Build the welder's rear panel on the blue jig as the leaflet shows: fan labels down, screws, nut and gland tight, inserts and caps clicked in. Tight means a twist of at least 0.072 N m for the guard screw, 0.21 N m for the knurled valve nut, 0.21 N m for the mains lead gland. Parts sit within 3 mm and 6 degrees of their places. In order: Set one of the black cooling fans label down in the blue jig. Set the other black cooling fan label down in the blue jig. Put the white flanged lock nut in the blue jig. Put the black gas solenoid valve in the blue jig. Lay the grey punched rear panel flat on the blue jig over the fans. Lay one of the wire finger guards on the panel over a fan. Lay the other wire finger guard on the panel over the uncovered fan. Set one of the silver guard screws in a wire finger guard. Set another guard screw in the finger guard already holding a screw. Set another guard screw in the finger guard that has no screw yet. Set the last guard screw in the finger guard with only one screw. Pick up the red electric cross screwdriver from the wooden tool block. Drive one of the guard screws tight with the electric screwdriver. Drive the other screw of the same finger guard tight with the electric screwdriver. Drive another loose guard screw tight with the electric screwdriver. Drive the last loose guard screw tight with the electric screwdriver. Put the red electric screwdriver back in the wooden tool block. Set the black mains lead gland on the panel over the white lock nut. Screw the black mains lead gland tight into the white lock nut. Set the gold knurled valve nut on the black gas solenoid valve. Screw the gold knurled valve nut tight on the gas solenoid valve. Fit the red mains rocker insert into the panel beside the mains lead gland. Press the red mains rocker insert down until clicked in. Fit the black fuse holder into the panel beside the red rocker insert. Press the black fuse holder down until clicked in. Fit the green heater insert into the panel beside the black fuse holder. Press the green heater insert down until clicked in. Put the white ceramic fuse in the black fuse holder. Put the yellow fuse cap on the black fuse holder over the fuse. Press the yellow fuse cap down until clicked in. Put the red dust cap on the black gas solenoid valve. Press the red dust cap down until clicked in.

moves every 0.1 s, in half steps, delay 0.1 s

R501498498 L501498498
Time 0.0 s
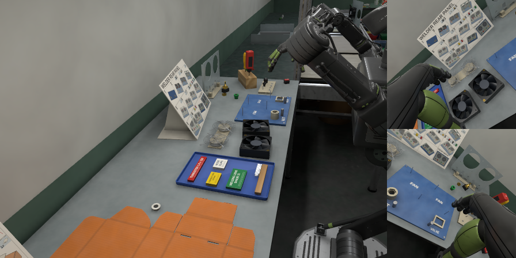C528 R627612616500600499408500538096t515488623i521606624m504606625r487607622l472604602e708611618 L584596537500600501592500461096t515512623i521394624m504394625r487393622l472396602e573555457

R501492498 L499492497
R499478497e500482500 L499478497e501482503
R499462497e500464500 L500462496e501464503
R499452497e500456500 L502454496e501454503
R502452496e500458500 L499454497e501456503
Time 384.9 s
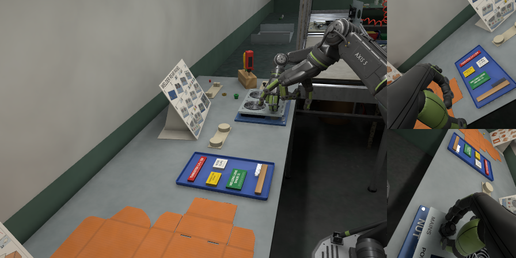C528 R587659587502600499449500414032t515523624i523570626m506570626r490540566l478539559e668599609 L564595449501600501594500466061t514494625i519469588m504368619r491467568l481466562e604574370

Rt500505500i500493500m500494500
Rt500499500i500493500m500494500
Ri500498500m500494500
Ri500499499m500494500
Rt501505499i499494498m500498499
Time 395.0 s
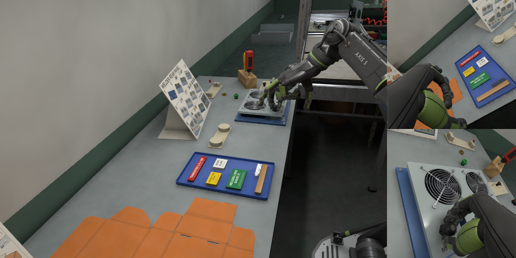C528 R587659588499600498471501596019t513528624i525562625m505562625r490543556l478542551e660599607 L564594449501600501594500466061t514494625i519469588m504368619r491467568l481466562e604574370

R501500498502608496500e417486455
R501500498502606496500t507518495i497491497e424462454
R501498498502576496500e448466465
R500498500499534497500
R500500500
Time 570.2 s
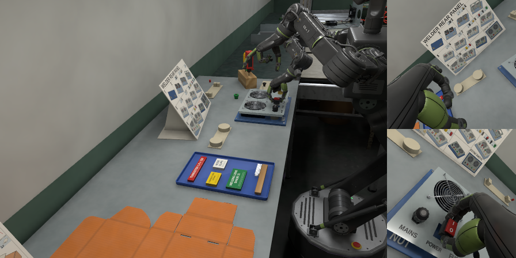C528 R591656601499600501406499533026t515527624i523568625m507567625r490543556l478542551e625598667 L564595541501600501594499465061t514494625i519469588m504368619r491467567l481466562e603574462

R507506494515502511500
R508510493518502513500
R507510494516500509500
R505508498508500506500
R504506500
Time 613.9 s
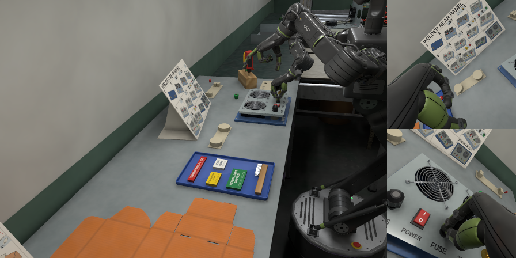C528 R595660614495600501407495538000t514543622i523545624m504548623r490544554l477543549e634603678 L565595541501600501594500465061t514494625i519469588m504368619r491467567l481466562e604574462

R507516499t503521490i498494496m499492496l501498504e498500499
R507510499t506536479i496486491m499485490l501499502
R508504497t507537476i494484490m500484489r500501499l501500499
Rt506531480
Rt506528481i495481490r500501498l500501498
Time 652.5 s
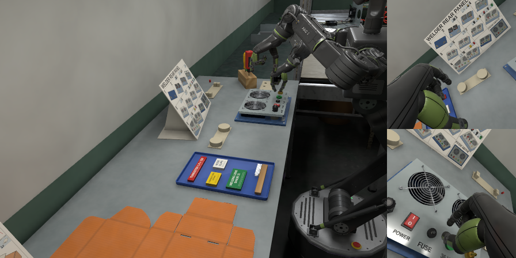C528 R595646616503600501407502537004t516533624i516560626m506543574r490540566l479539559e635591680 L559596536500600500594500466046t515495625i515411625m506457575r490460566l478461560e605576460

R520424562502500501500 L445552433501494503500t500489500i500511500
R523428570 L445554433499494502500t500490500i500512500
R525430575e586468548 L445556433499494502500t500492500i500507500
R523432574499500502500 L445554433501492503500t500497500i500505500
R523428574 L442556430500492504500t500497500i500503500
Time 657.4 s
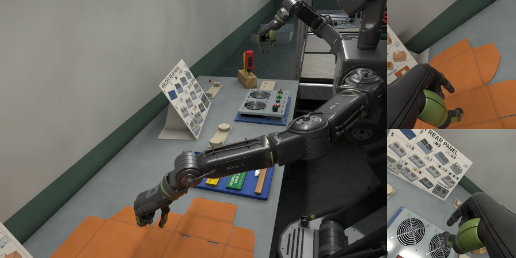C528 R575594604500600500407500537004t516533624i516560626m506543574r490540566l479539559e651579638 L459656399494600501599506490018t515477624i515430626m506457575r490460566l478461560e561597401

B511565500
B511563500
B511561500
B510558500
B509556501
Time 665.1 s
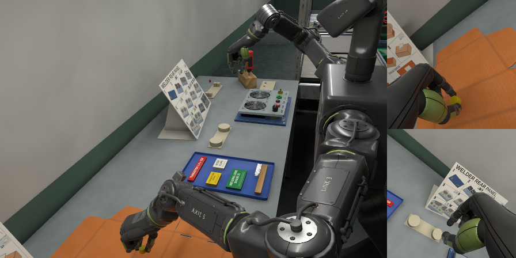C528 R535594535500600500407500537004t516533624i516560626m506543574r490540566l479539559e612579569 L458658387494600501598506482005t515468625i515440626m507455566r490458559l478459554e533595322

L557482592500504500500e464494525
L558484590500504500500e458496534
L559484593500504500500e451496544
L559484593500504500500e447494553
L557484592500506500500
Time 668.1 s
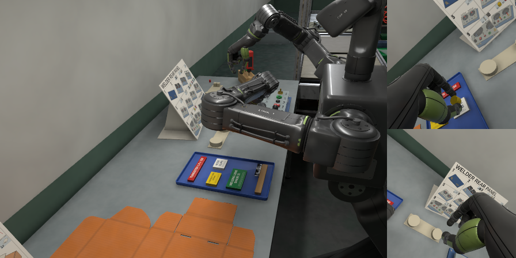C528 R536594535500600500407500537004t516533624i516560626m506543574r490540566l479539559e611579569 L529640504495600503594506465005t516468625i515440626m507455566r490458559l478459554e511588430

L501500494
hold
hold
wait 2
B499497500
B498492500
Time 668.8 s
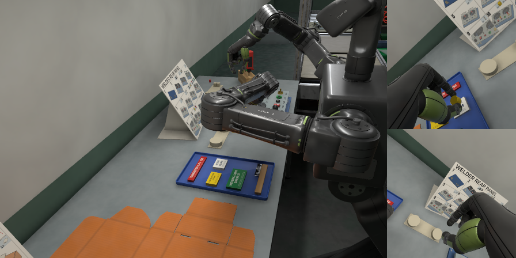C528 R536594535500600500407500537004t516533624i516560626m506543574r490540566l479539559e611579569 L529640503495600503594506465005t516468625i515440626m507455566r490458559l478459554e511588429

B497486500
B496480500
B494474500
B493468500
B492463500
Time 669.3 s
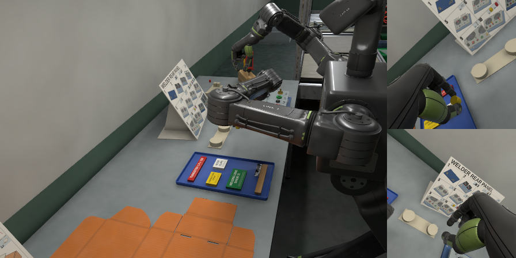C528 R541594544500600500407500537004t516533624i516560626m506543574r490540566l479539559e616579576 L535640512495600503594506465005t516468625i515440626m507455566r490458559l478459554e516588437

Lt500492498i502510497 B491458500
B490454500
B490451500
B489447500
B488445500
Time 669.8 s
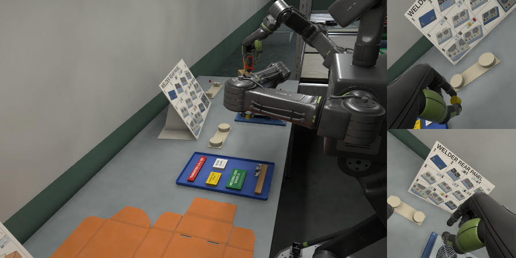C528 R554594565500600500407500537004t516533624i516560626m506543574r490540566l479539559e629579596 L548640533495600503594506465005t515468625i516441626m507455566r490458559l478459554e528588457

B487443500
B487441500
B487439500
B487440500
B487440500
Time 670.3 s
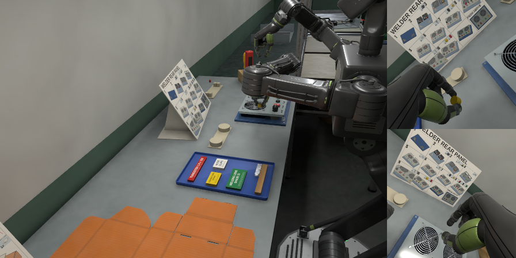C528 R572594592500600500407500537004t516533624i516560626m506543574r490540566l479539559e645579623 L565640560495600503594506465005t515468625i516441626m507455566r490458559l478459554e545588483

B487442500
B488443500
B488445500
B489448500
B489451500
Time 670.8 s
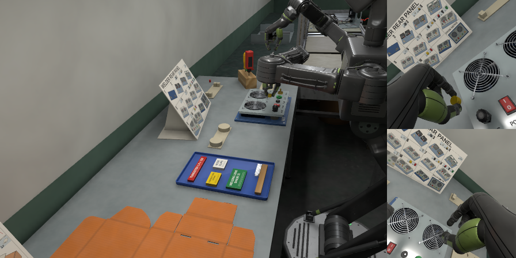C528 R588594618500600500407500537004t516533624i516560626m506543574r490540566l479539559e662579649 L582640587495600503594506465005t515468625i516441626m507455566r490458559l478459554e562588510

B490455500
B491460500
B493465500
L498496495500500500500 B494470500
B495475500
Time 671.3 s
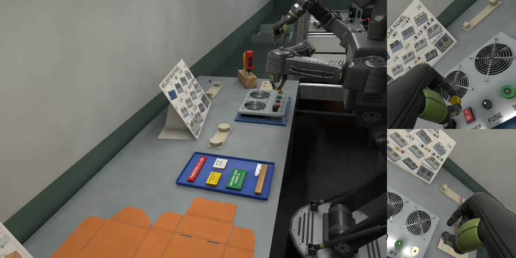C528 R600594637500600500407500537004t516533624i516560626m506543574r490540566l479539559e674578669 L594640606495600503594506465005t515468625i516441626m507455566r490458559l478459554e574588530

L502498496 B496481500
B497487500
B498493500
hold
hold
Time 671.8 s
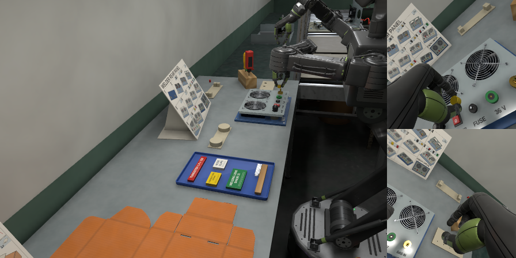C528 R604594644500600500407500537004t516533624i516560626m506543574r490540566l479539559e679578678 L598640612495600502594506465005t515468625i516441626m507455566r490458559l478459554e579588538

hold
hold
Lt502492498i501509497
hold
hold
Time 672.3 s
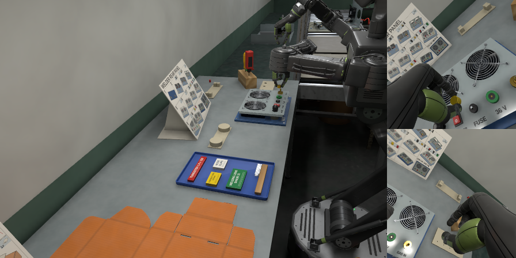C528 R604594644500600500407500537004t516533624i516560626m506543574r490540566l479539559e680579678 L598640612495600502594506465005t516469625i516441626m507455566r490458559l478459554e579588539

hold
hold
hold
L501512498
L500528500
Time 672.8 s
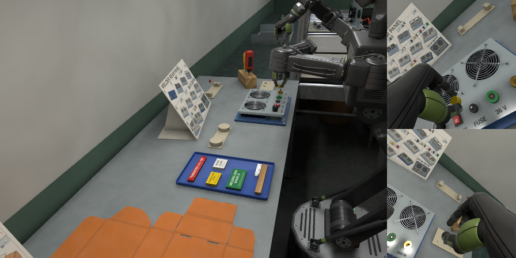C528 R604594644500600500407500537004t516533624i516560626m506543574r490540566l479539559e680579678 L598640612495600502594506465006t516469625i516441626m507455566r490458559l478459554e579588538

L497542501
Re500502500 L496548500501500498500e500542500
L498546499e499550497
L499534497e501540498
L499516497
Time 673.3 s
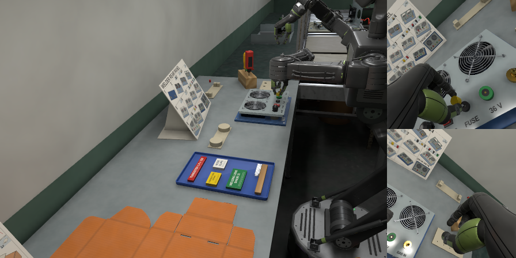C528 R604594644500600500407500537004t516533624i516560626m506543574r490540566l479539559e680579678 L597652613496600503594505465006t516469625i516441626m507455566r490458559l478459554e579597538

hold
hold
hold
Re498510499 L504504495501502503500e502516501
L508510493500502504500e502526501
L507508494501500503500
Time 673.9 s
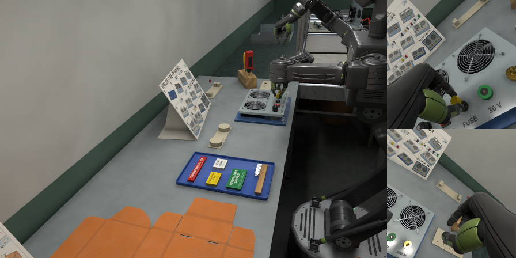C528 R604594644500600500407500537004t516533624i516560626m506543574r490540566l479539559e680579678 L597653613495600503593506465006t516469625i516441626m507455566r490458559l478459554e579601538

L503500497
hold
hold
L499496497
L499494497499500502500
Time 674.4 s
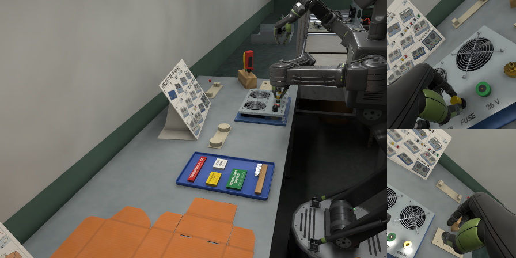C528 R604594644500600500407500537004t516533624i516560626m506543574r490540566l479539559e679580677 L598655612494600503593507465006t516469625i516441626m507455566r490458559l478459554e580603538

hold
L502500496
Lt500492498
hold
hold
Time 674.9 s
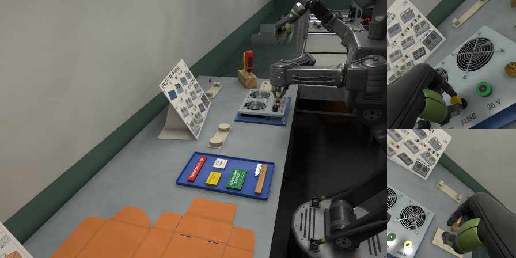C528 R604594644500600500407500537004t516533624i516560626m506543574r490540566l479539559e679580677 L597655612493600503593507465006t516469625i516441626m507455566r490458559l478459554e580603538

L503496499
L503494499501500498500
L501496498
L500500496
hold
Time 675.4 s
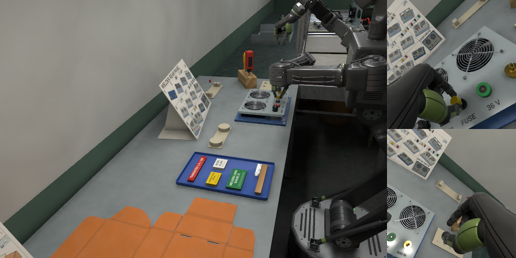C528 R604594644500600500407500537004t516533624i516560626m506543574r490540566l479539559e679580677 L597654612494600503593507465006t516469625i516441626m507455566r490458559l478459554e580603538

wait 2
L501500498
L501504498
L503504499
L503504499501498503500
hold
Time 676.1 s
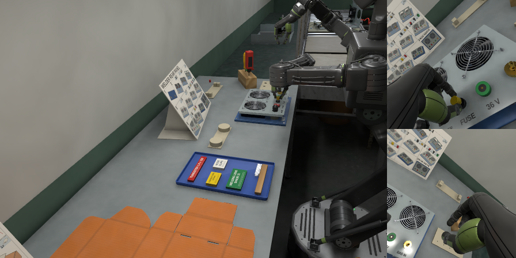C528 R604594644500600500407500537004t516533624i516560626m506543574r490540566l479539559e679580677 L597656612494600503593507465006t516469625i516441626m507455566r490458559l478459554e580604538

L502498496500500500500
hold
hold
L501502498
L501504498e504518502
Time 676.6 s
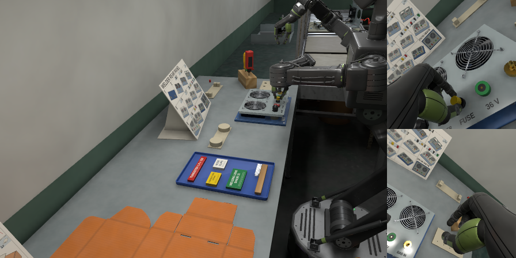C528 R604594644500600500407500537004t516533624i516560626m506543574r490540566l479539559e679580677 L597656612493600503594507465006t516469625i516441626m507455566r490458559l478459554e580604539

hold
L502500496
hold
hold
hold
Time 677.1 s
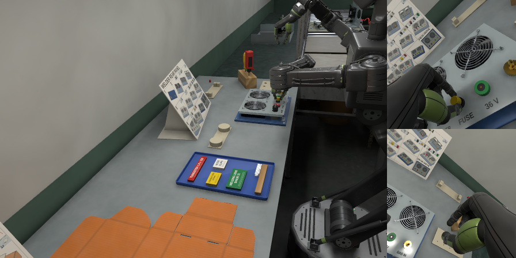C528 R604594644500600500407500537004t516533624i516560626m506543574r490540566l479539559e679580677 L597657612493600503594507466006t516469625i516441626m507455566r490458559l478459554e580606538

Lt501493498i501506498
Lt500497499i500502499
Lt500501500i500499500
Lt500503500i500497500
Lt500505500i499496500
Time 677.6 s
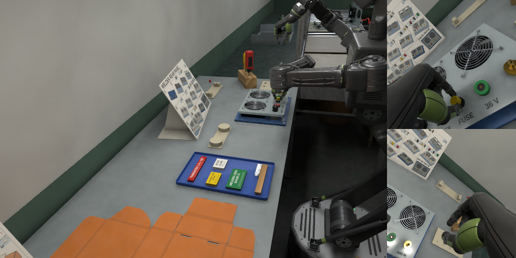C528 R604594644500600500407500537004t516533624i516560626m506543574r490540566l479539559e679580677 L597657612493600503594507465007t516470625i516440626m507455566r490458559l478459554e580606538

Lt500507499i499491499m500501503r500500502l500500502
Lt499502500i499494500m500502504
Li500497500m500501504
Lt500498500m500501503r500500502l500500502
Lm500500502
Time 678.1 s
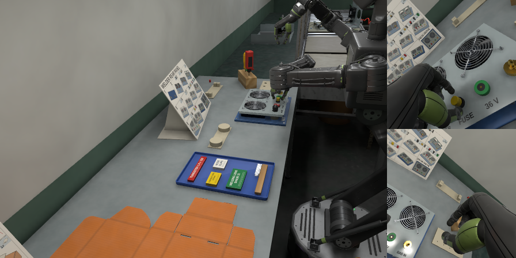C528 R604594644500600500407500537004t516533624i516560626m506543574r490540566l479539559e679580677 L597657612493600503594507465015t515474625i515432626m507457570r490458561l478459556e580606538

L501496498m500500502r500500502
L501484498m500500502r500500502l500500501
L501470498m500499502
L502464496r500500502l500501501
L502466496
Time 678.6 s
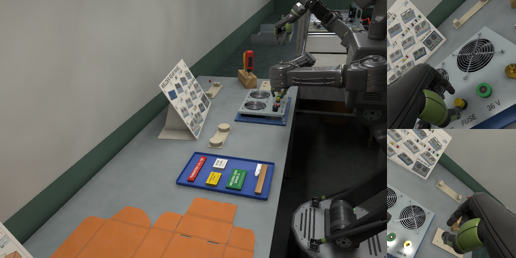C528 R604594644500600500407500537004t516533624i516560626m506543574r490540566l479539559e679580677 L597653612493600503594507465014t515473624i515432626m507457573r490458564l478459558e580605538

L502478496r500501502l501502502
L501488498
hold
hold
hold
Lt512495500i499490500m499500502r500500501
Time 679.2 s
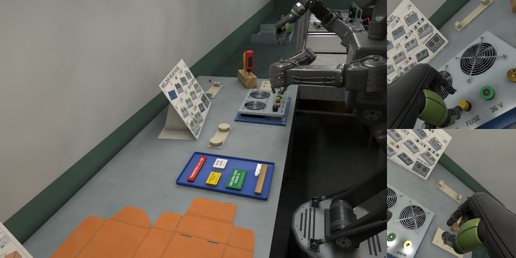C528 R604594644500600500407500537004t516533624i516560626m506543574r490540566l479539559e679580677 L597649612493600503594507465014t515473624i515432626m507457574r490459566l479461560e580603538

Lt536479494i499466497m498492529r499501513l500499503
Lt549460479i502444486m496452551r496478546l497494526
Lt538445463i510441475m496407535r492427549l488462544
Lt506442456i510464480m500405502r493397515l479427526
Lt490460468i508484488m502441481r496424490l483425499
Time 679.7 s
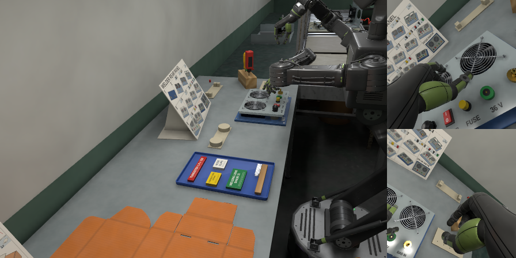C528 R604594644500600500407500537004t516533624i516560626m506543574r490540566l479539559e679580677 L597649612493600503594507465032t570427598i520370609m502389626r484415622l469444599e580603538

Lt490480484i504494495l494459487
Lt495497499i499506506m500501501r501496496l499490493
Lt498513510i492535522m499537517r501520512l500506504
Lt490528514i491568526m500585504r504566513l505531513
Lt478540508i495575515m502592468r506592480l515568497
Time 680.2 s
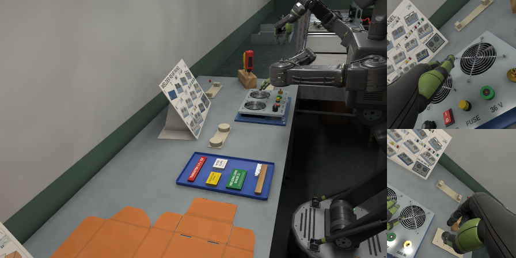C528 R604594644500600500407500537004t516533624i516560626m506543574r490540566l479539559e679580677 L597649612493600503594507465011t556405583i520382618m503376622r484374612l459388594e580603538

Lt468545498i500558500m503561450r506572453l517568468
Lt477531493i501528496r503532455l509542457
Lt487516494i500508498l505511473
Lt494503494i500504499m500500496r500501493l503501493
L500500496t497502498i500502499m500500498r500499495l501499496
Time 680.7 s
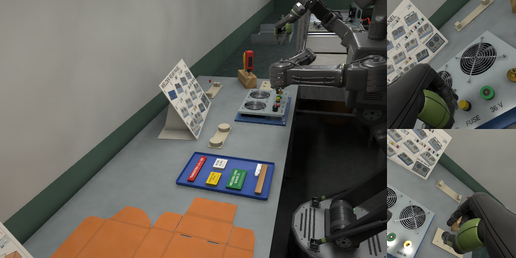C528 R604594644500600500407500537004t516533624i516560626m506543574r490540566l479539559e679580677 L597649612493600503594507465000t524454582i517449626m506457576r490461571l477462563e580603538

L500506496500500496500i500503499r500499496
L500514496499500493500t498502500
L500518496498500490500i500499500l500500499
L502518496498500490500i500499500
hold
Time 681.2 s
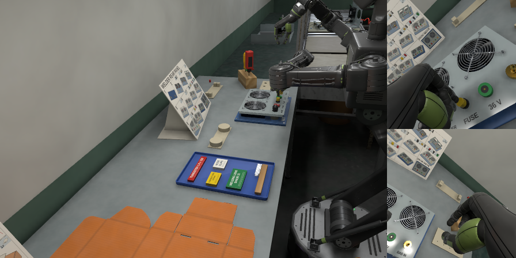C528 R604594644500600500407500537004t516533624i516560626m506543574r490540566l479539559e679580677 L597653612499600502594501465000t521456581i517454624m506456574r490460566l478461560e579605537

L501500498
L501498498i500498501
hold
hold
L501500498
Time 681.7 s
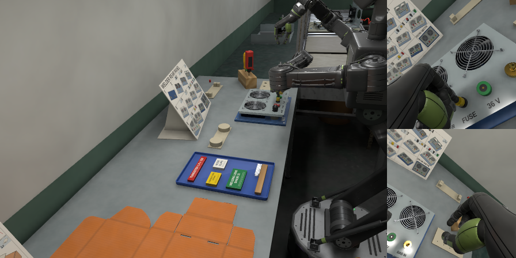C528 R604594644500600500407500537004t516533624i516560626m506543574r490540566l479539559e679580677 L597654612500600501594500465000t521456581i518453624m506456574r490460566l477461559e579606537

L501504498
L502504496
L502504496
Li499500500
hold
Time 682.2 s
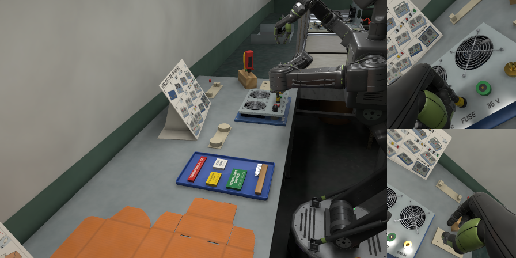C528 R604594644500600500407500537004t516533624i516560626m506543574r490540566l479539559e679580677 L597655612500600502594500465000t521456581i518453624m506456574r490460566l477461559e579606537

Li499499500
hold
hold
hold
Li499497501
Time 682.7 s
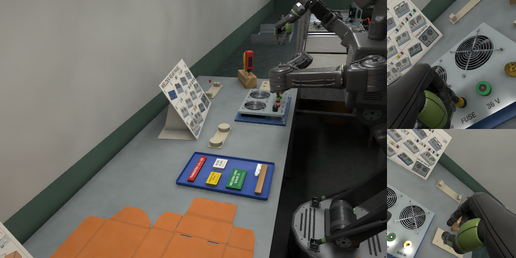C528 R604594644500600500407500537004t516533624i516560626m506543574r490540566l479539559e679580677 L597655612500600502594500465000t521456581i517454624m506456574r490460566l477461559e579606537

hold
L502506496i499497501
L502512496i499497501
L502516496
L502518495e503504503
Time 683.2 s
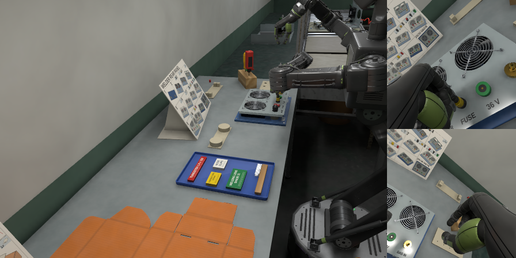C528 R604594644500600500407500537004t516533624i516560626m506543574r490540566l479539559e679580677 L597655612500600502594501465000t521456581i517453624m506456574r490460566l477461559e579607537

L502522495e503504503
L504524495i499496501
L505526494i499495502
L505526494i499494502
L505526494i499494502
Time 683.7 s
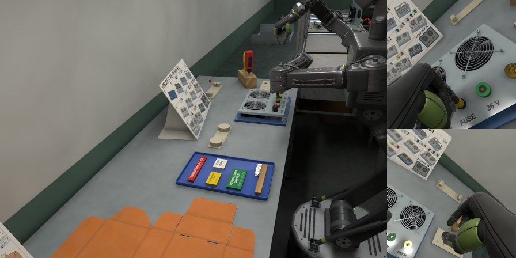C528 R604594644500600500407500537004t516533624i516560626m506543574r490540566l479539559e679580677 L597655612499600503594502466000t521456581i518455624m506456574r490460566l477461559e579606537

Li499493502
L505520494
L505514494i498492502
L503508493
L503502493
